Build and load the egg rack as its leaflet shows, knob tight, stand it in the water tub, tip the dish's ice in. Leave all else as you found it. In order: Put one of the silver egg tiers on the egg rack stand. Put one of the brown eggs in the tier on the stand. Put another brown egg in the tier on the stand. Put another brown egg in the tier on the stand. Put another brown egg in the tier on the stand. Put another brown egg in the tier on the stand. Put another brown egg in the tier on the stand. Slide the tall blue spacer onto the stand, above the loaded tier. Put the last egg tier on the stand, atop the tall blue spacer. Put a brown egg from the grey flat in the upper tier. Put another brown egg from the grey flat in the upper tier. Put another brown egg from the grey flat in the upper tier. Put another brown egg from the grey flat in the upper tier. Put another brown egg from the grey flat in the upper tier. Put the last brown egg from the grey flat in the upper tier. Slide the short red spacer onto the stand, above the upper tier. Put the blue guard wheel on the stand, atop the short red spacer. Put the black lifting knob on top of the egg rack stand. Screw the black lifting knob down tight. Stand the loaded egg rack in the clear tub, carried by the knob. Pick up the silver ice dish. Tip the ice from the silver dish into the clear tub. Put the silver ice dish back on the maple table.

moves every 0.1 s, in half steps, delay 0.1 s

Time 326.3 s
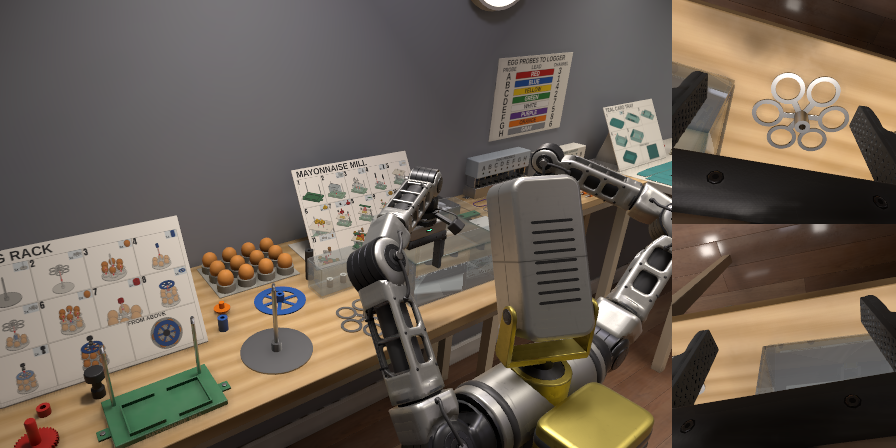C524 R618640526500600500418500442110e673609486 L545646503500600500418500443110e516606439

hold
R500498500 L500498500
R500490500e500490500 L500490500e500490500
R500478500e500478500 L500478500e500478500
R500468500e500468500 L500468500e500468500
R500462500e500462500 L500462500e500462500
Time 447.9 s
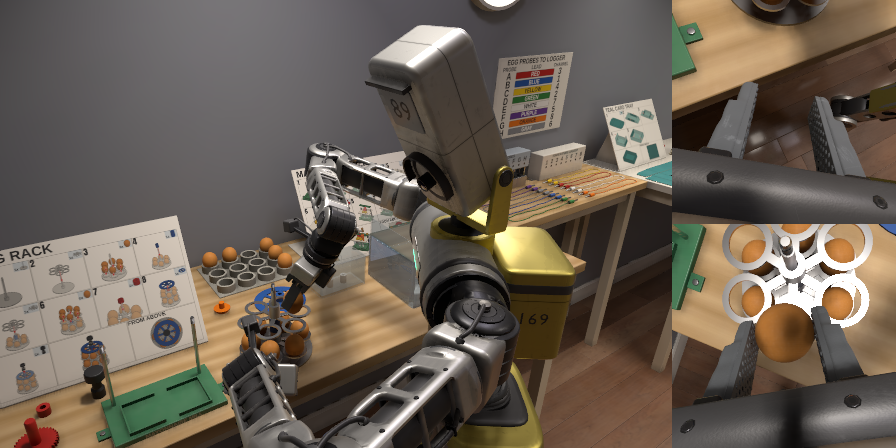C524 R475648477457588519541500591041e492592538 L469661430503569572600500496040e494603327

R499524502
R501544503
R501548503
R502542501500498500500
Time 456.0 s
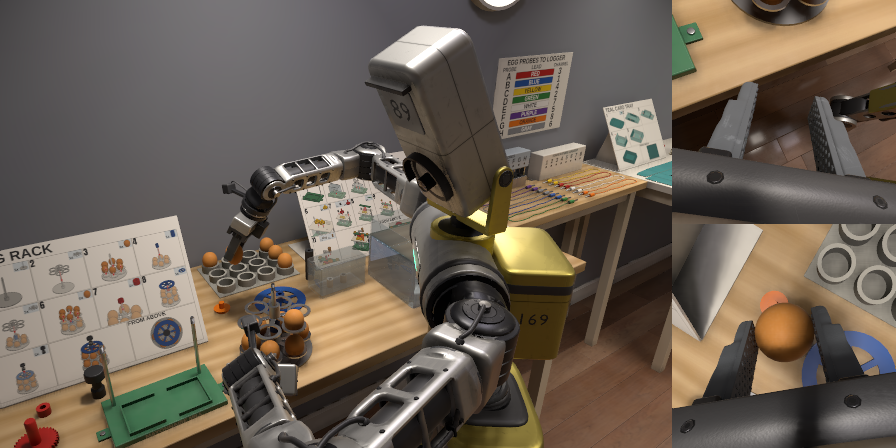C524 R437647522455588514529500596041e518597560 L469661431503569572600500496040e494603327

R521500394
R521502392498502499500
R521502392
R523502393500502500500
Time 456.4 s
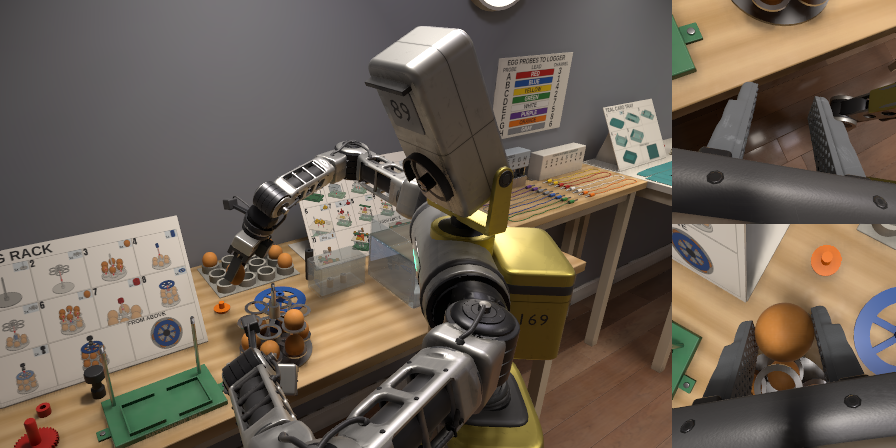C524 R442647499455588514530500595041e505595552 L469661431503569572600500496040e494603327

R525500394500502500500
R532500397e441484434
R551502414500502500500
R570502433
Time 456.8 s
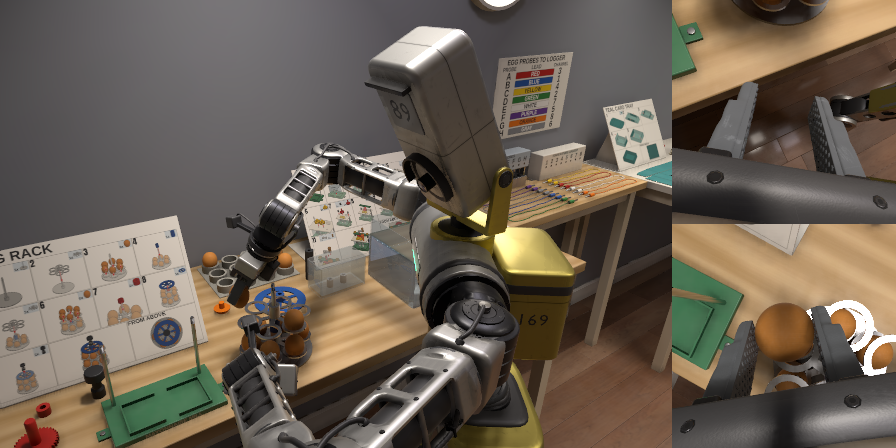C524 R450648477455588515532500595041e493592538 L469661430503569572600500496040e494603327

R575502459498502499500
R563502483
R536500496
R512500499
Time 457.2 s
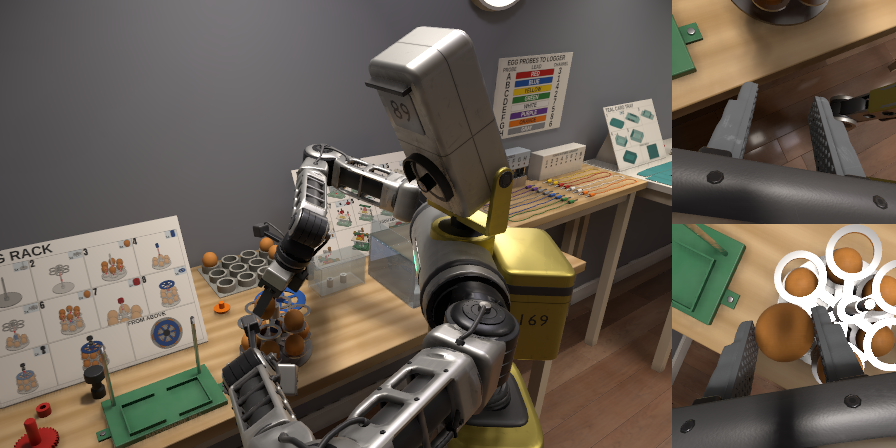C524 R463648472455588515532500595041e490592535 L469661431503569572600500496040e494603327

hold
R500500500
R500504500
R500524500
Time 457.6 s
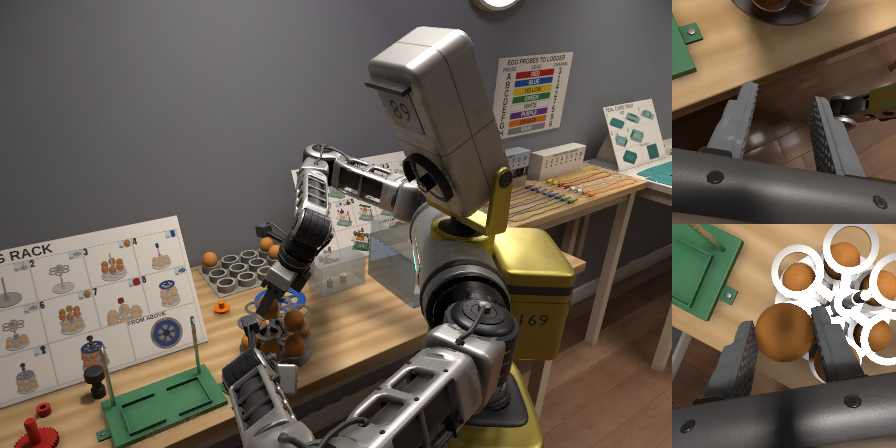C524 R463648472456588515532500595041e490592535 L469661430503569572600500496040e494603327

R498544499
R497548501
R499542502
R500530500
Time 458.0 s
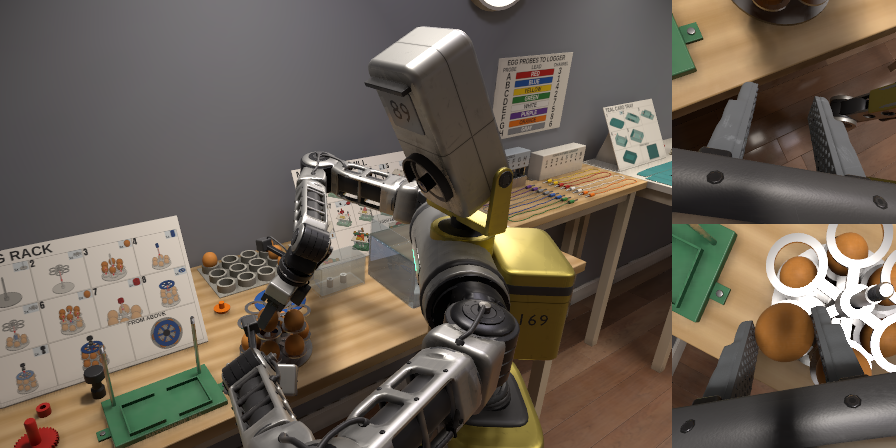C524 R462658472456588515532500595041e489598535 L469661430503569572600500496040e494603327

R501518498
R500508500
R500502500500500500510
hold
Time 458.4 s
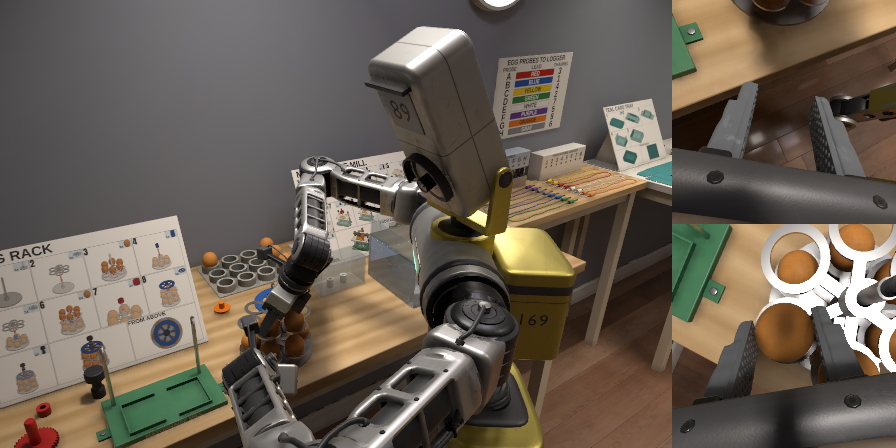C524 R462660472456588515532500595045e489599534 L469661430503569572600500496040e494603327

R500500500
hold
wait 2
R500466500e503474499
R497432501
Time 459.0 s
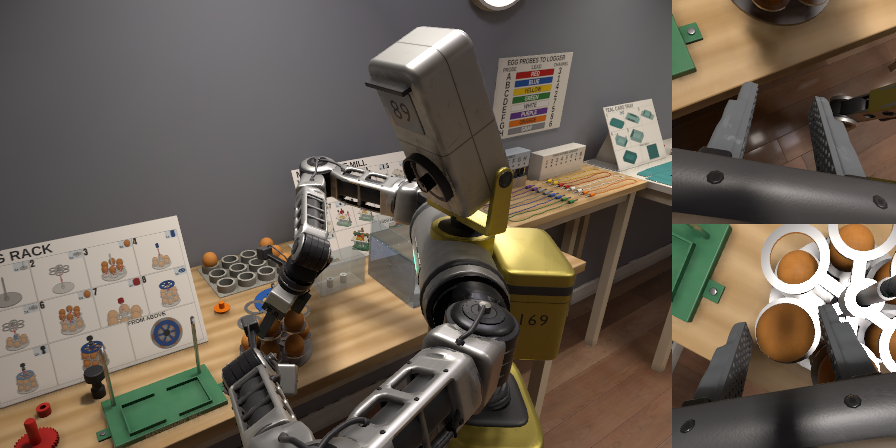C524 R462658472456588515532500595051e489597534 L469661431503569572600500496040e494603327

R482428500500502500500
R464446504500504500500
R451464513500506500500
R449478526500508500500
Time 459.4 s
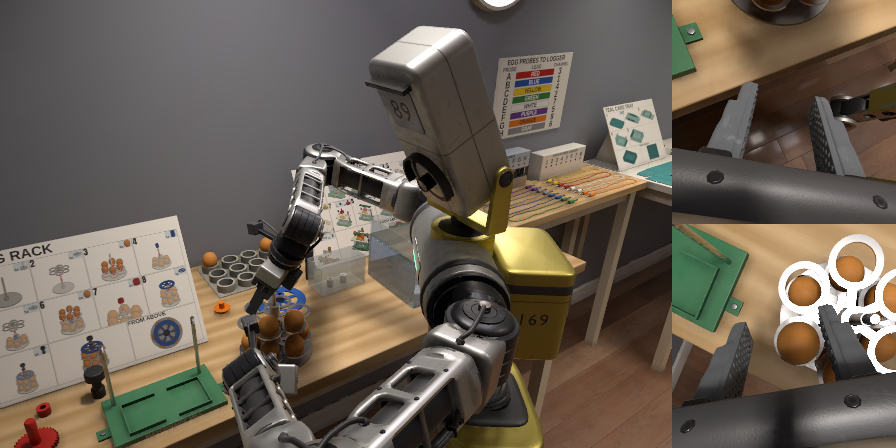C524 R456645473456588516535500594051e490591535 L469661430503569572600500496040e494603327

R466494553500508500500
R487506579500508500500
R499514598500510500500e558508568
R503516609502510501500
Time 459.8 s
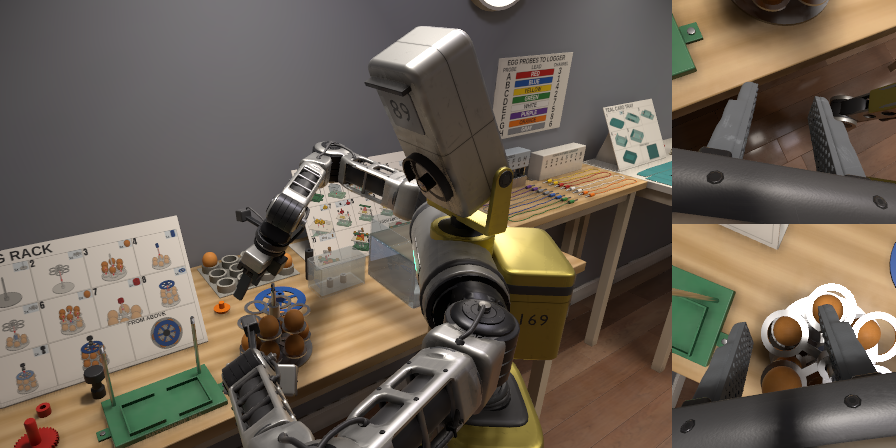C524 R451646489458589519541500591051e499593546 L469661431503569572600500496040e494603327

R502516611502510501500
R504516612500510500500
R505516610500510500500
R505516610500510500500
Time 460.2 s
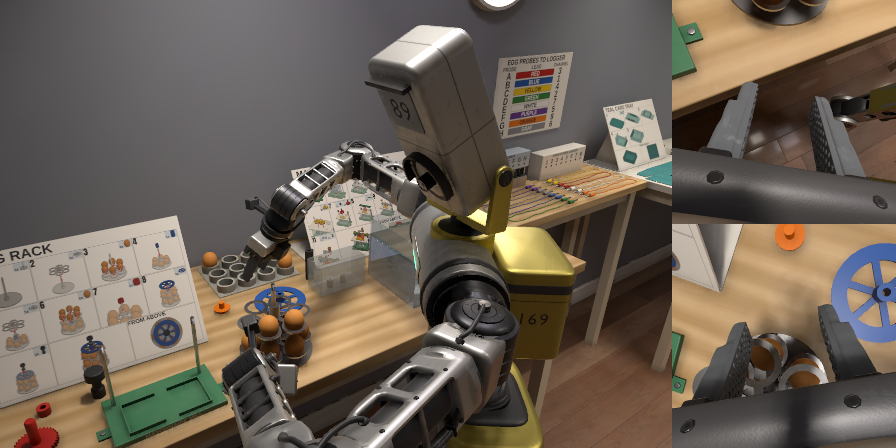C524 R452649513459588522548500588051e516597559 L469661430503569572600500496040e494603327

R503516609500510500500
R503516609500512500500
R500516610502512501500
R497518611502510501500
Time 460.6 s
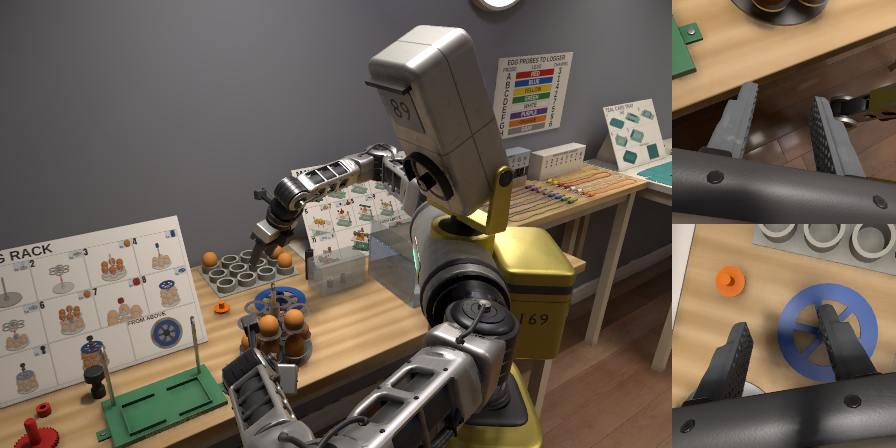C524 R452653537461588526555500583051e532601566 L469661430503569572600500496040e494603327

R496520610500510500500
R492518608500510500500
R489518609500510500500
R488520608500510500500
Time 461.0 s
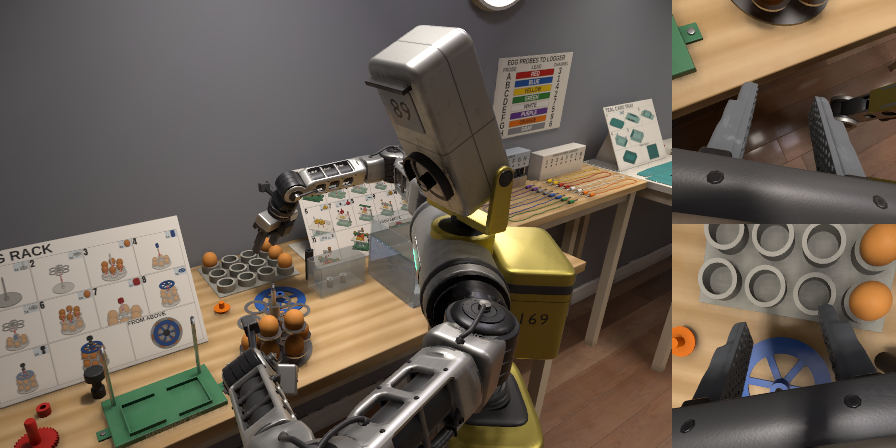C524 R451657561463588528561500579051e539603568 L469661430503569572600500496040e494603327

R488522608502510501500
R488520608502512501500
R488520606500512500500
R488520604500510500500
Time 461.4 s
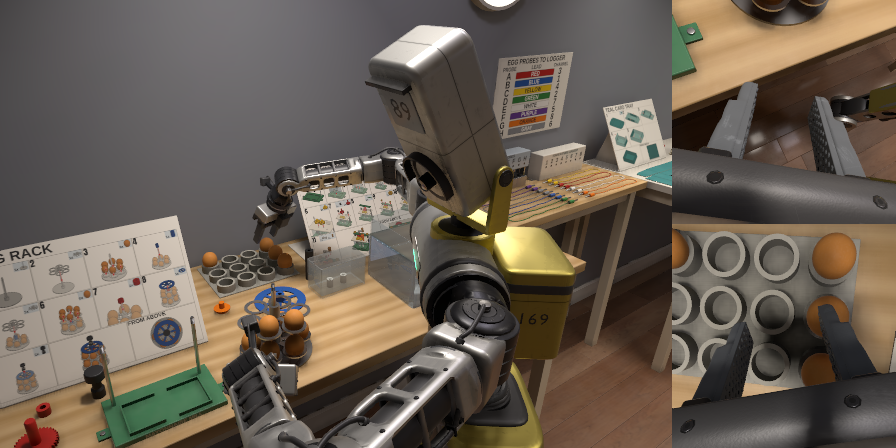C524 R448662585466589531568500574051e538604567 L469661430503569572600500496040e494603327

R489516588502508501500
R491512567502506501500
R493506537
hold
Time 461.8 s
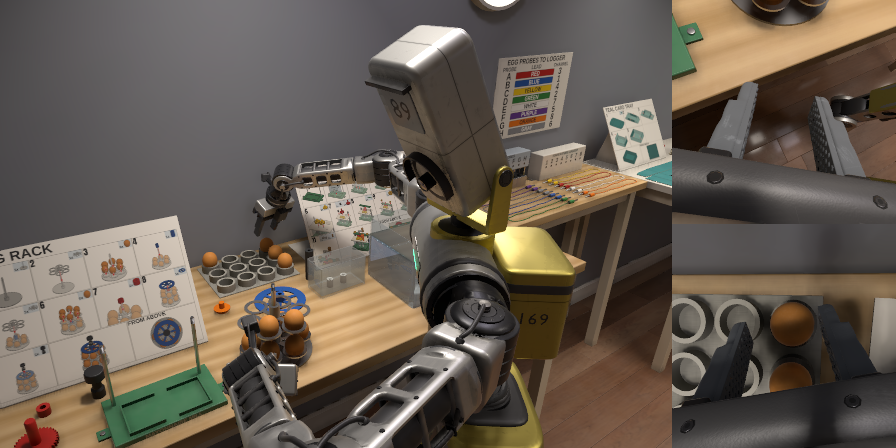C524 R446665600467588533571500571051e534605567 L469661430503569572600500496040e494603327

Re500484500
R501500498
R502504501
R500524500
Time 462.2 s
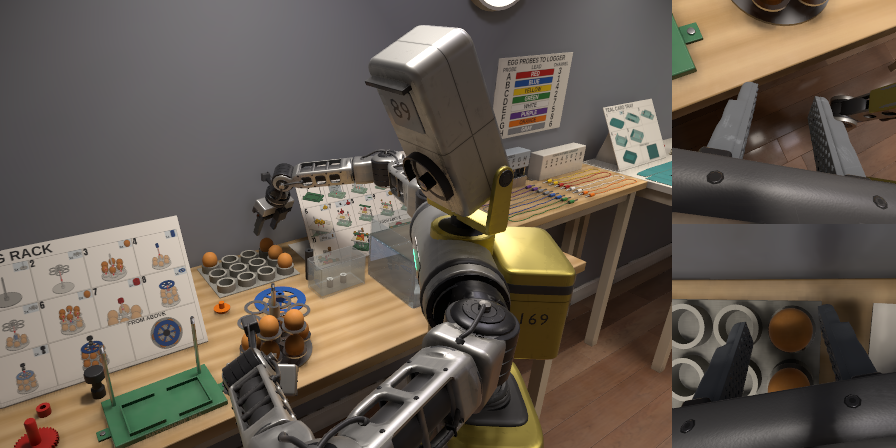C524 R446665600467588533571500571051e534605567 L469661430503569572600500496040e494603327

R501544498
R501550498
R502544501
R502534501
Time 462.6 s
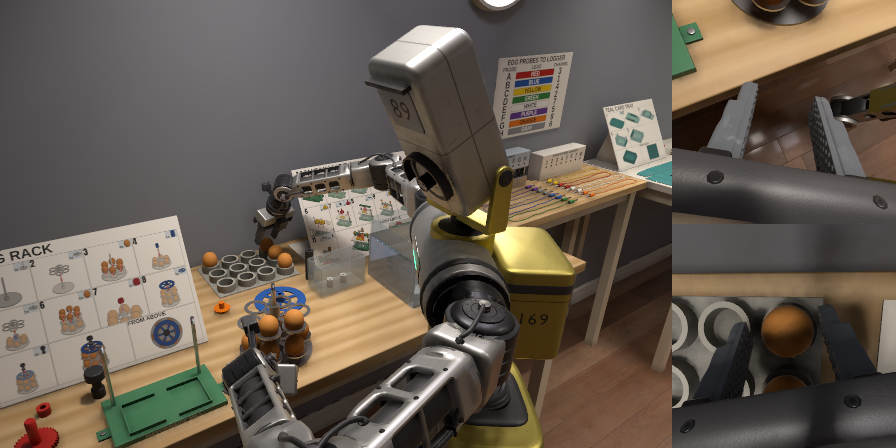C524 R446674600467588534571500571051e532607566 L469661430503569572600500496040e494603327

R500522500
R500512500
hold
hold
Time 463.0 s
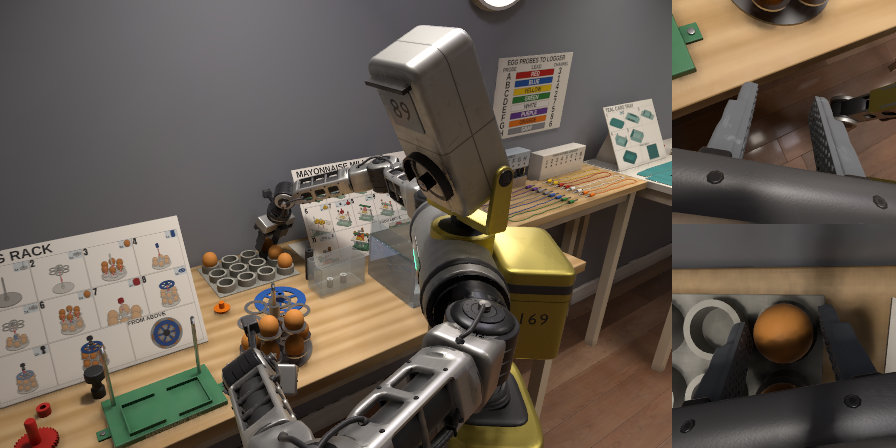C524 R446678600467588534571500571051e532608566 L469661430503569572600500496040e494603327

R498498499500500500496
hold
R500500500500500500496
R500500500500500500496
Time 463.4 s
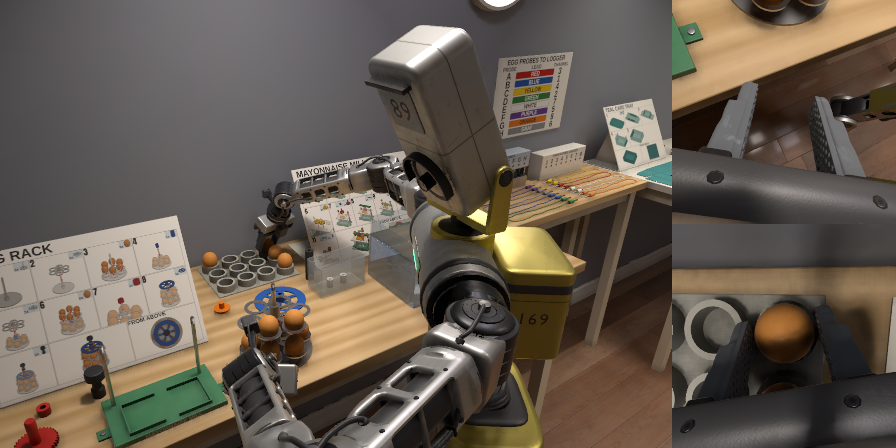C524 R446678600467588534571500571046e532608566 L469661430503569572600500496040e494603327

R500500500500500500496
R500500500500500500496
hold
R500500500500500500496
R500500500500500500505
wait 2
R500464500
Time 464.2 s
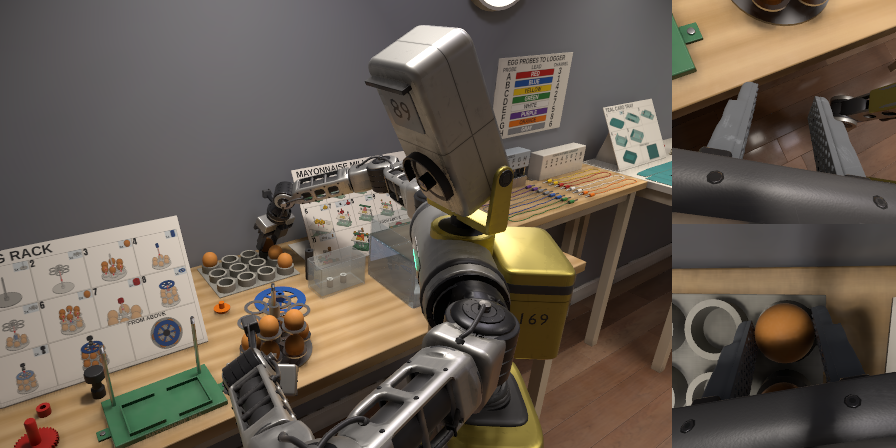C524 R446678600467588534571500571042e532608566 L469661430503569572600500496040e494603327

R501430498
R503422490500498500500
R504436479500492500500
R507458456500482500500
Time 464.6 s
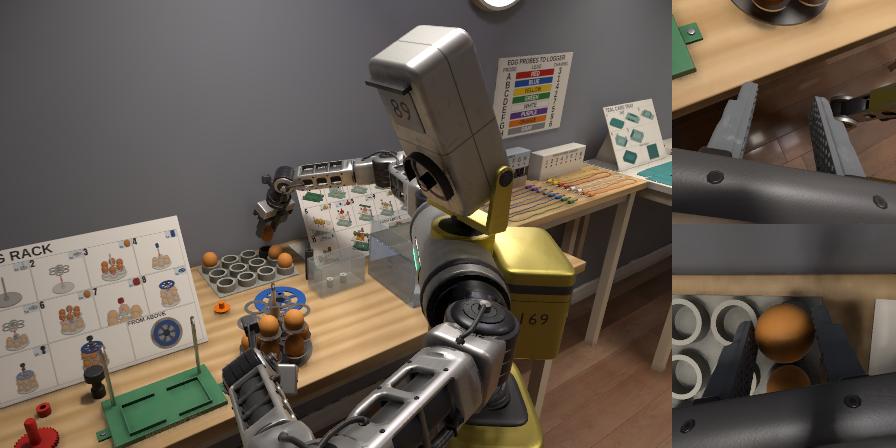C524 R447663598466588533569500573042e536605567 L469661430503569572600500496040e494603327

R510476436500472500500
R512486423498466499500
R513488417498464499500
R515490413500464500500
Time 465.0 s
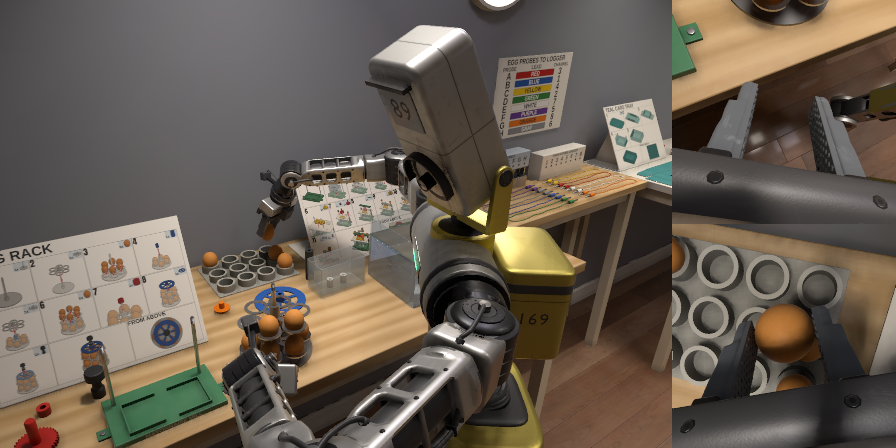C524 R449659582459588524550499587042e544604568 L469661430503569572600500496040e494603327

R515490413500464500500
R515490413498464499500
R515490413498464499500
R515490413498462499500
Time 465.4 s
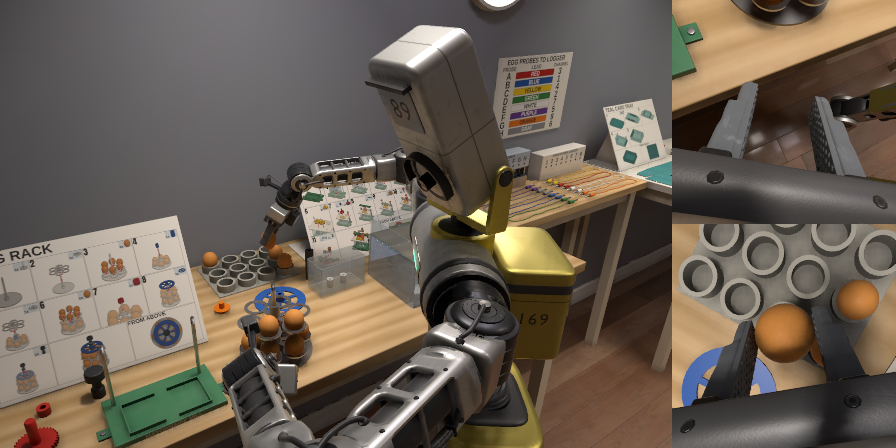C524 R453656563455588512524499597042e549604569 L469661430503569572600500496040e494603327

R517490414498462499500
R517490414500464500500
R517490414500464500500
R515488413498464499500
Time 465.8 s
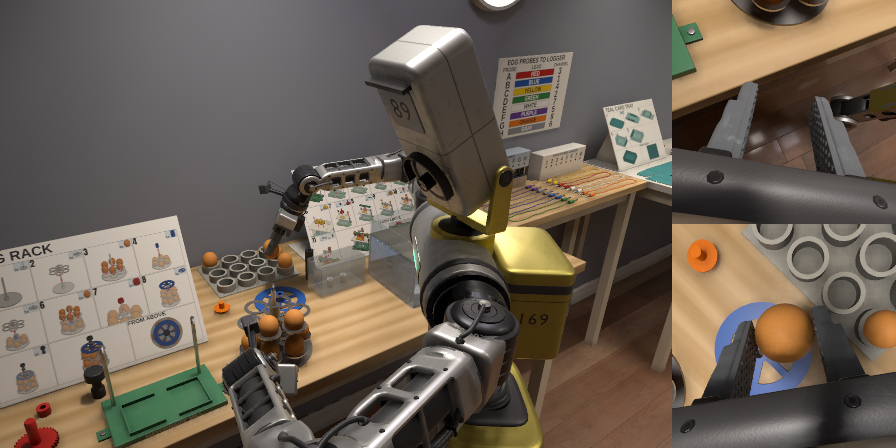C524 R456654544453588499496499600042e550603569 L469661430503569572600500496040e494603327

R515488413498464499500
R517490414500464500500
R517490414500464500500
R519490415500464500500
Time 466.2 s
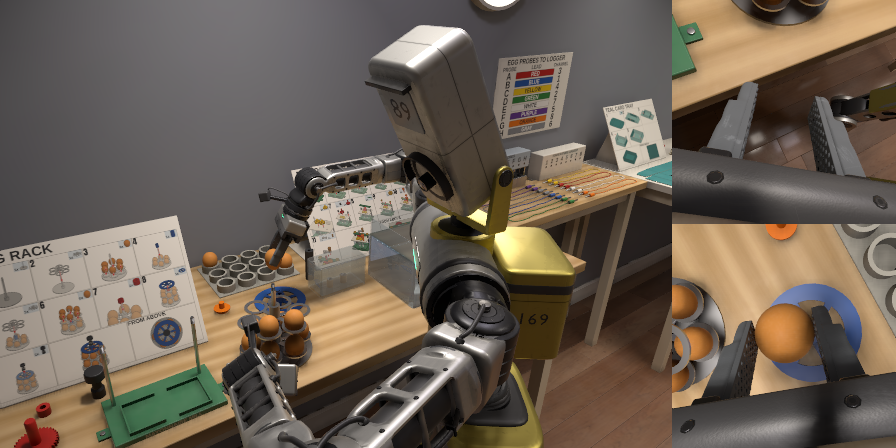C524 R460651525455588486469499595042e547603569 L469661430503569572600500496040e494603327

R519490413498462499500
R519488413498462499500
R518488417500464500500
R516490425500468500500
